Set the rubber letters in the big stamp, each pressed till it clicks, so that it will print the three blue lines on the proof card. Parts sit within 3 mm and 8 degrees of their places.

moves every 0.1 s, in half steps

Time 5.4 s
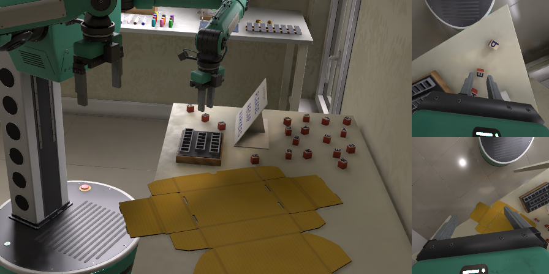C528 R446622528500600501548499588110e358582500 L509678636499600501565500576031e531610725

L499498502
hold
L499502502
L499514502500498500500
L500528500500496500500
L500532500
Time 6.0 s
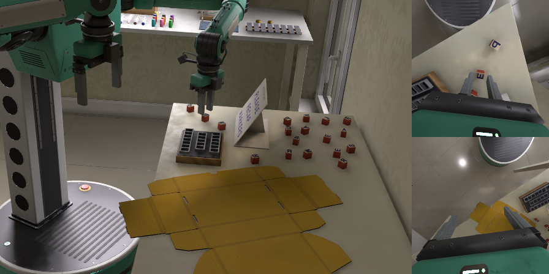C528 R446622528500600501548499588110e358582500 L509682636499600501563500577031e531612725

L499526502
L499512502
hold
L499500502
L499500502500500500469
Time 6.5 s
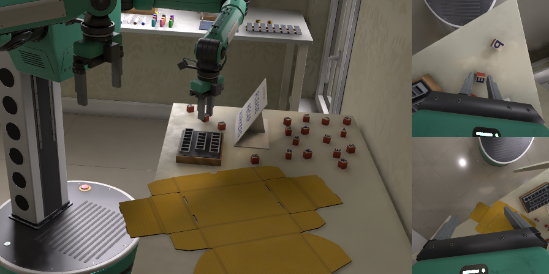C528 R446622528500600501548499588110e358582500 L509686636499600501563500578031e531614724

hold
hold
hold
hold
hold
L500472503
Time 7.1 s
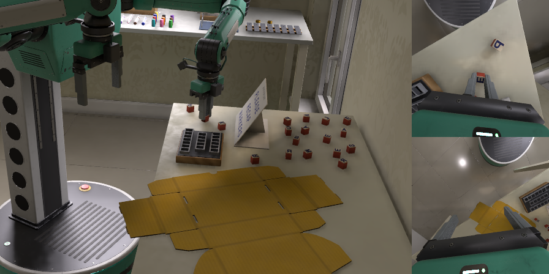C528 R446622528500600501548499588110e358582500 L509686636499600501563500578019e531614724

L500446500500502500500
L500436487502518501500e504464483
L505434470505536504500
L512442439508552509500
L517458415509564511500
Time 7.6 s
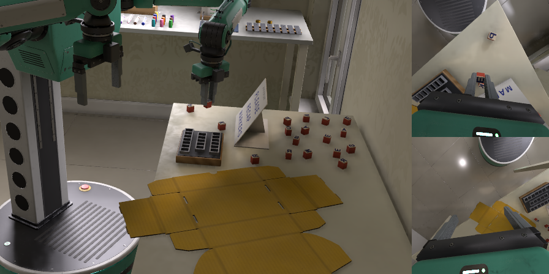C528 R446622528500600501548499588110e358582500 L511670628496600505580500559019e532606716

L519474401508568512500
L519488401505566512500
L517504412502560513500e492508399
L512516427502552513500e487510413
L510524451501538508500
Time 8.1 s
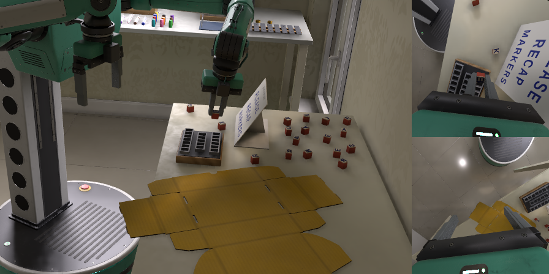C528 R446622528500600501548499588110e358582500 L516668603489598515599511504019e531606687

L506526474499524504500
L504516493499510502500
hold
L497500503500500500500
hold
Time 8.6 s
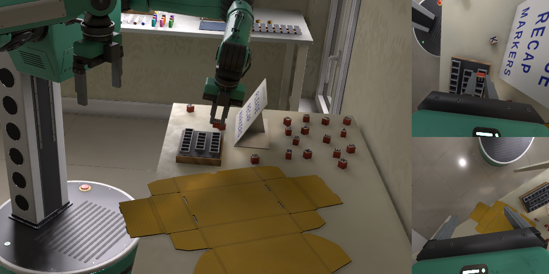C528 R446622528500600501548499588110e358582500 L517672599488598516599513493019e530608682

L500498503
hold
Re501492498 L500506503
L500522503
L502528501498500499500
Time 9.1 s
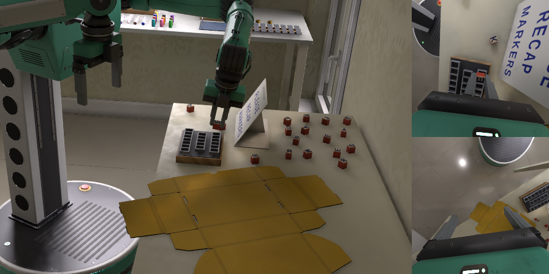C528 R446622528500600501548499588110e358581500 L517674599488598517599513494019e530609682

L502522501
L502508501
L502502501
L503500500497500497500
L503502500491500492500
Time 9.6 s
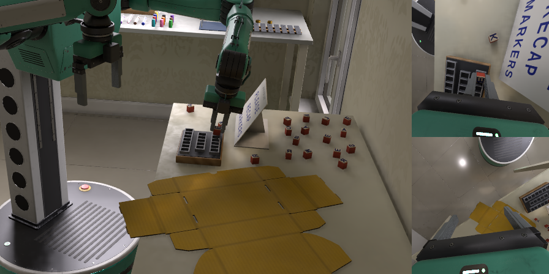C528 R446622528500600501548499588110e358582500 L517678599489598516599512493019e530611682

L502504501483500489500
L498508506477500483500
L496514507480500486500
L496520505490500494500
L497520503
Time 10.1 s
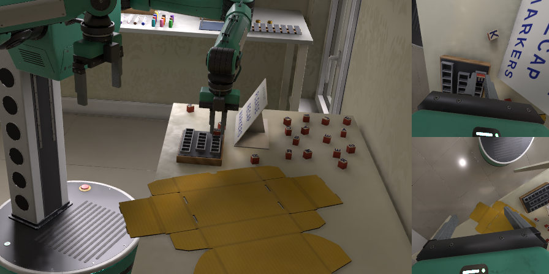C528 R446622528500600501548499588110e358581500 L517680599501600500600499492019e531612690

L497524503
L497518503
L497506503e500498497
L497498503
hold
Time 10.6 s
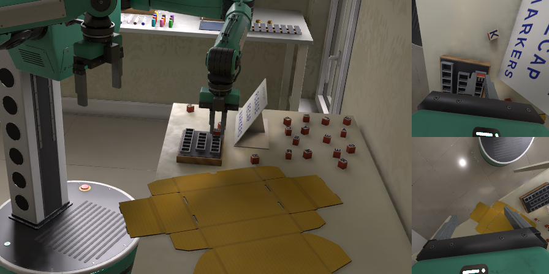C528 R446623528500600501548499588110e358582500 L517680599501600500600499492019e531611690

hold
hold
hold
L497498503500502500512
hold
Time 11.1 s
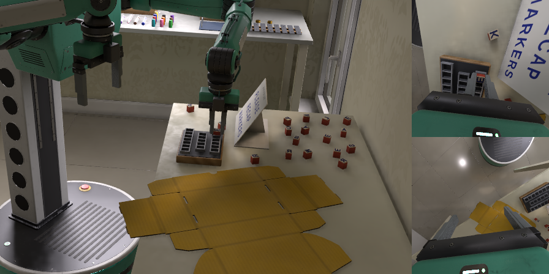C528 R446622528500600501548499588110e358582500 L517680599501600500600499492029e531611690

L497498503502500501500
hold
L499484502500500500500
L500460503
L502450507500524500500
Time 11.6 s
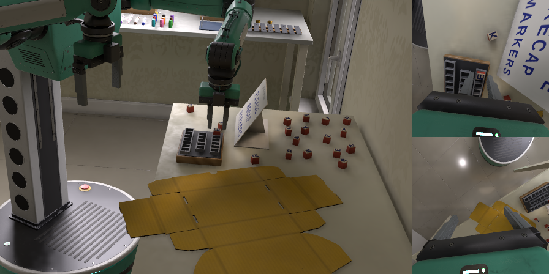C528 R446622528500600501548499588110e358582500 L517674599500600501599500490031e531609690

L503458515500566500500
L503470524500596500500e504480520
L505480531499604502500e504484527
L507488535499606502500e504494532
L509494539500606500500e503498531
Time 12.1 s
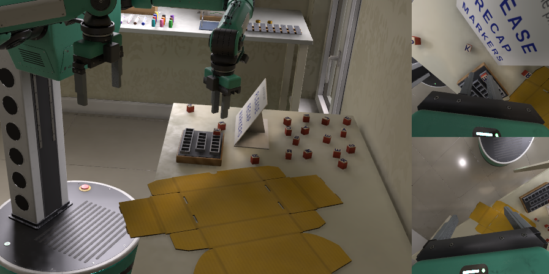C528 R446622528500600501548499588110e358581500 L519668606500600500553500415031e532604697

L508498541500608500500e503500534
L508500541500608500500e501502535
L506506539500606500500e501502535
L508510541500606500500e501506533
L509514539499606502500e500506534
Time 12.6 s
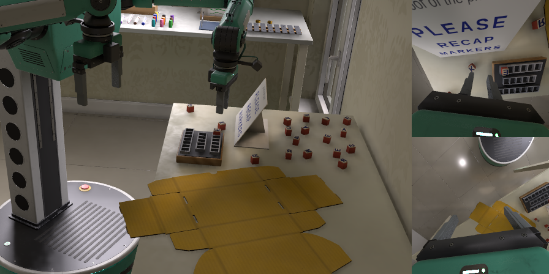C528 R446622528500600501548499588110e358581500 L521670617500600501454501411031e533604707

L507524538499606502500
L505530531500590500500
L502538523500566500500
L501532514500540500500
L499514507500516500500
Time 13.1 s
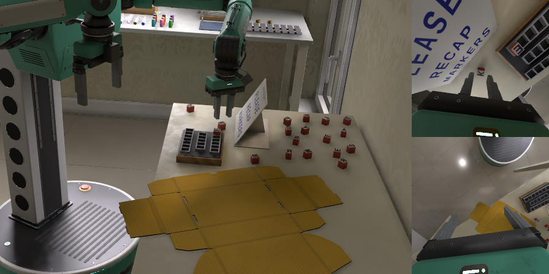C528 R446622528500600501548499588110e358582500 L522679623500600501410500456031e532609714

L500500503500504500500
hold
hold
L500514497500498500500
L498530496498496499500
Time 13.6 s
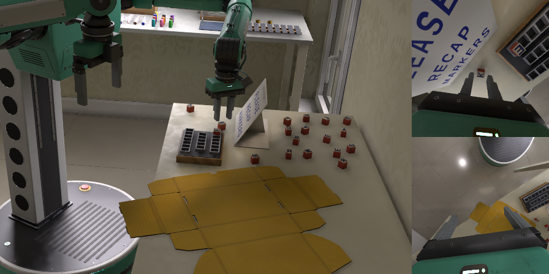C528 R446622528500600501548499588110e358582500 L522681622500600501410500456031e532609713

L498532499
L499524502500498500500
L500514503
hold
hold
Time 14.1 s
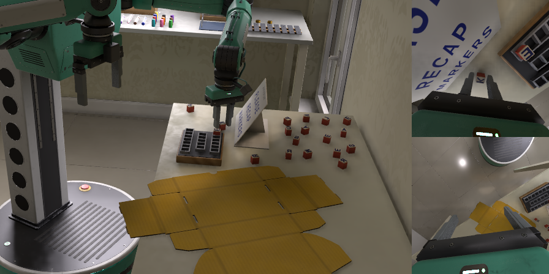C528 R446622528500600501548499588110e358582500 L522686622500600501411500454031e532613712

L499498502500500500469
Le501492496
hold
hold
hold
hold
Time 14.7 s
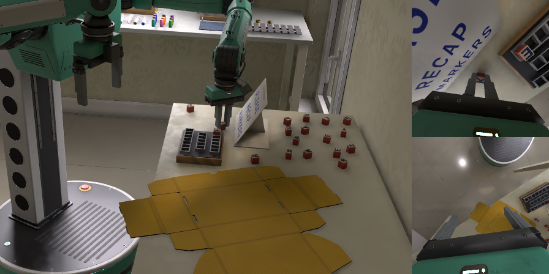C528 R446622528500600501548499588110e358582500 L522686622500600501411500454019e532611712

L499472502
L499448502500494500500
L494440495502466501500
L486444486504436501500
L477454475506418502500e502478460
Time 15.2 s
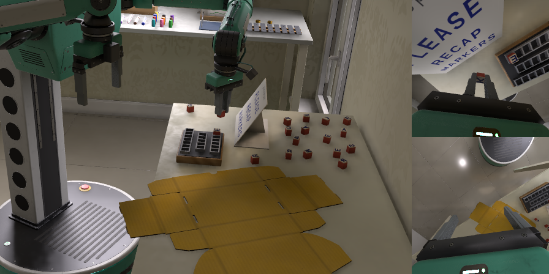C528 R446622528500600501548499588110e358582500 L520673620499600502431501427019e533607711

L470464467509412502500
L467472462508408499500
L464480459508408499500
L464484456510408498500e495488438
L464488456511408496500
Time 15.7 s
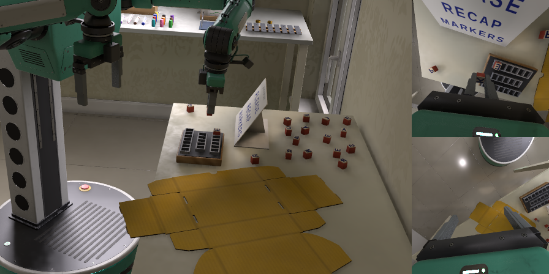C528 R446622528500600501548499588110e358582500 L511667608495600509512509401019e532603695

L462492455511408496500
L462498455511406496500
L463500458511408493500e487496439
L463504458512410492500e483492436
L464508459514410493500e482496440
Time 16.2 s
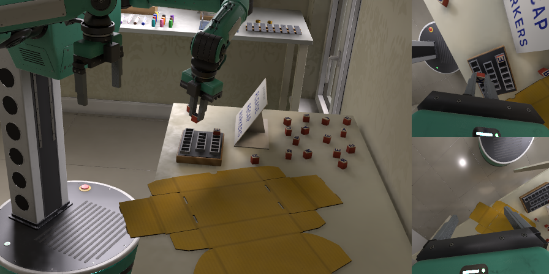C528 R446622528500600501548499588110e358581500 L501667595491599514584515448019e529601678

L469516463512416492500
L476520472511432493500
L483522483507452495500
L491514492503474497500
hold
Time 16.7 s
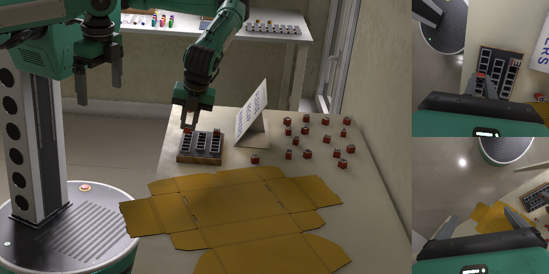C528 R446622528500600501548499588110e358581500 L496672589488598516599513493019e526603669

hold
hold
L500512503
L502526504503500500500
L502524504
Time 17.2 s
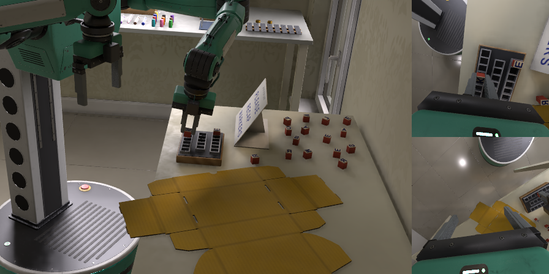C528 R446622528500600501548499588110e358581500 L497676589488598517599513493019e525605668

L500516503
L499506502
L500500500498502499500
L501500498494500495500
L503502500487500491500
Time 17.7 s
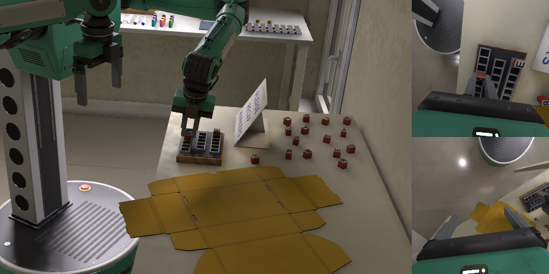C528 R446622528500600501548499588110e358581500 L497677588491599514599510493019e525606668

L500506503479500485500e510488522
L496508507476500482500
L496514507485500490500
L498520506
L499520504
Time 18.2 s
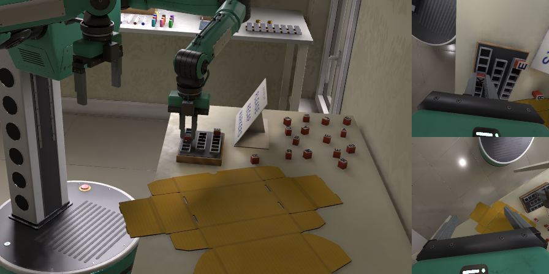C528 R446622528500600501548499588110e358581500 L497680589501600500600499492019e527605674

L499522504
L499510504
L499498504
L499496504
hold
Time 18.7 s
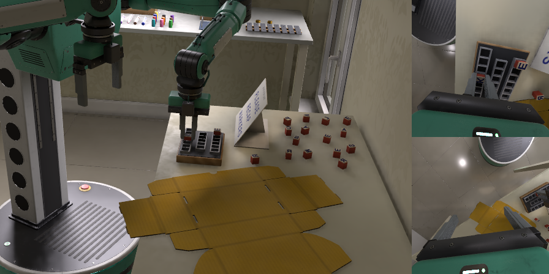C528 R446622528500600501548499588110e358582500 L497680589501600501600499492019e528605674

L497496503
hold
hold
L497496503500500500512
hold
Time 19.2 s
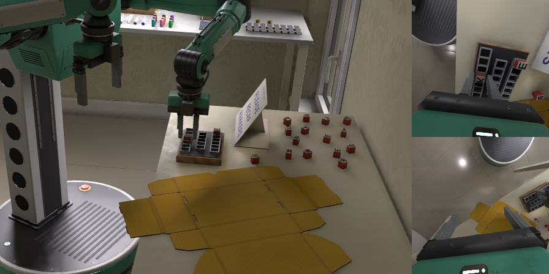C528 R446622528500600501548499588110e358581500 L496679589501600501600499492031e527605674

hold
hold
L502494501
L500474503
L500454506500506500500
L500452521500538500500e506470521
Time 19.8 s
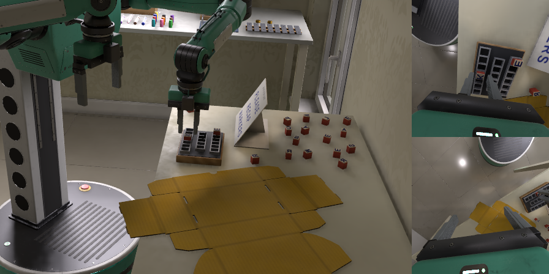C528 R446622528500600501548499588110e358581500 L497674589501600501600500490031e528602674

L499460541500572500500e510476535
L501472561500588500500e514482554
L502482575500592503500
L501488585502594501500
L500490589500592500500
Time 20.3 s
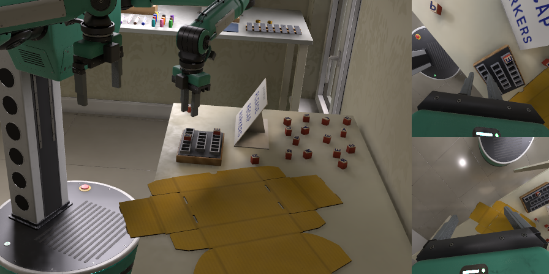C528 R446622528500600501548499588110e358582500 L497667606500600501562500422031e531598690

L499496591502592501500e509498582
L500500592502592501500e506496586
L502504591500592500500e501502588
L500508592502592501500e497504587
L500512592502592501500e493504591
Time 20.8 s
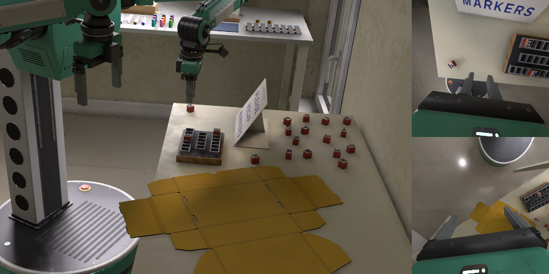C528 R446622528500600501548499588110e358581500 L497668631500600501479501402031e532598715

L500518589499590502500e486508588
L499524581500586503500
L501530569502578501500
L501536548500558500500
L499534528500536500500
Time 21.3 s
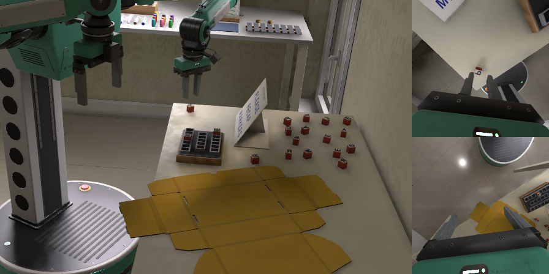C528 R446622528500600501548499588110e358581500 L497675651500600501418500443031e528601735

L498520512500516500500
hold
L499500502
hold
hold
L499498502
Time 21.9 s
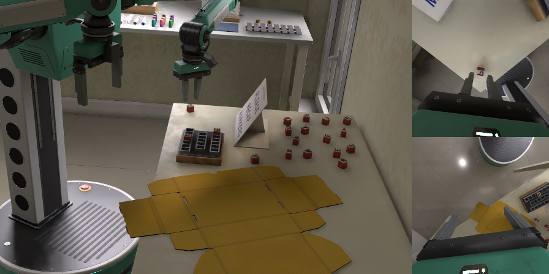C528 R446622528500600501548499588110e358581500 L497678652500600501414500448031e528603737

L499508502
L500524500500498500500
L501532498500496500500
L501530498
L499520502
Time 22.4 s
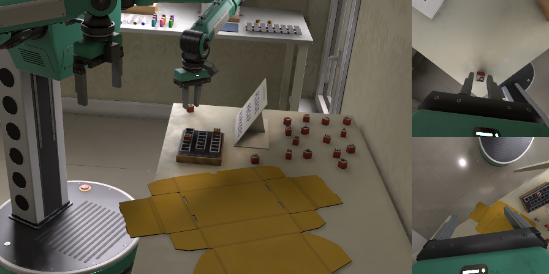C528 R446622528500600501548499588110e358581500 L498685652500600501415500447031e528606735

L497508503
hold
hold
L500498500500500500469
hold
hold
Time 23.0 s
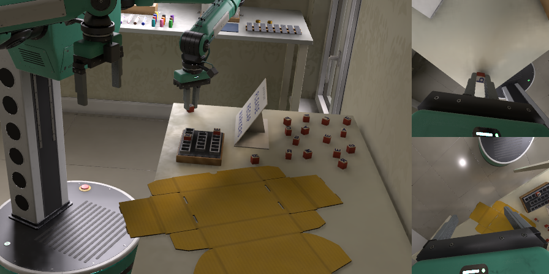C528 R446622528500600501548499588110e358581500 L498685652500600501415500447019e528607735

hold
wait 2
L499474502
Re503500500 L500448500500494500500e499468502
L501440490503468500500
L504444474504438501500
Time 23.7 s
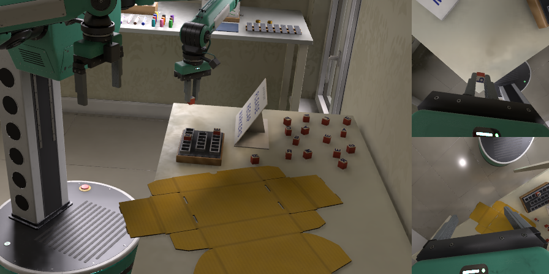C528 R446622528500600501548499588110e358582500 L498677651500600502422501438019e529602735

L506454456506420502500
L510462442507414501500e514480434
L510470432508410499500e513480419
L511478428510408498500e512488418
L512486427510410498500e507490417
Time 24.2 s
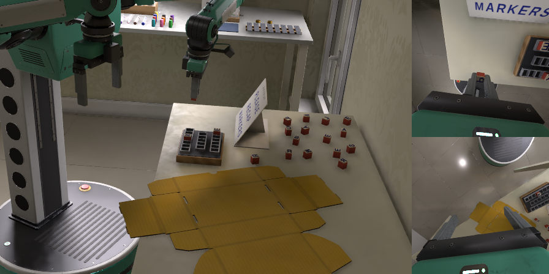C528 R446622528500600501548499588110e358581500 L501667634496600507492507401019e532597717

L512488427510410495500
L511492425510410495500
L512496424511408493500
L514502425511410493500e492494414
L512504427512412492500e489492420
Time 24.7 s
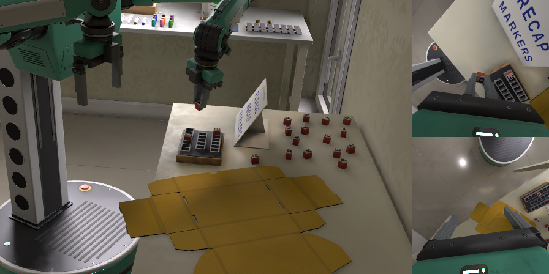C528 R446622528500600501548499588110e358581500 L504666613492599513571515431019e532595694

L510508432512414492500e487498423
L511514441512420492500
L508520457509438492500
L505522473505458494500
L502514488503478497500
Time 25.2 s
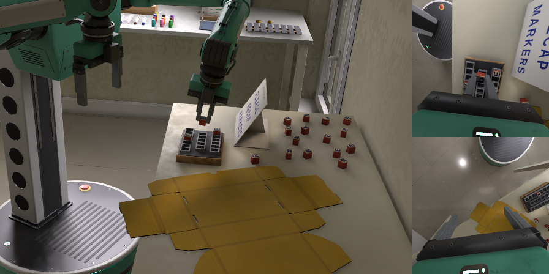C528 R446622528500600501548499588110e358581500 L507671598489598517599513490019e528596678

hold
hold
L499516504
L499530504
L499528504
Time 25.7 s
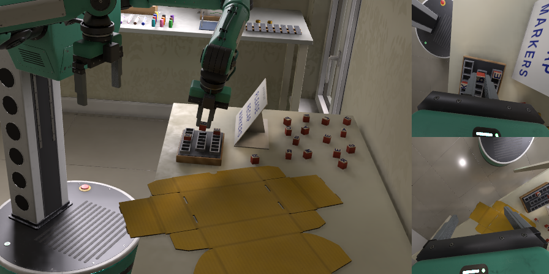C528 R446622528500600501548499588110e358581500 L507675598489598517599513493019e528599678

L500516503
L502506501
L501500498498500499500
L501500498494500495500
L502502501487500491500e504490517
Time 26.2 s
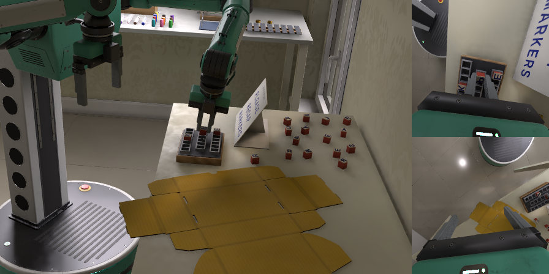C528 R446622528500600501548499588110e358581500 L508677597490598515599511492019e529600678

L499504504480500486500
L498508506477500483500
L496516507485500490500
L498520506494500498500
L499522504
